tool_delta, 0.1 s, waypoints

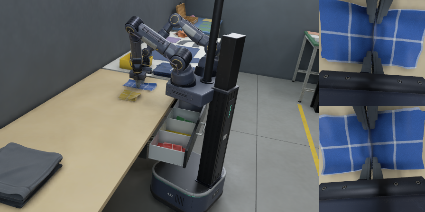R -63 817 2166, -8 96 -25, -96 0 29, 4. L -88 816 2085, 7 97 25, 96 0 -29, 2. Base. Camera 1633, 3 42 91, 100 -8 0

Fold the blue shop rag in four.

R503500490501500500496 L503500490500500499498 B500500500
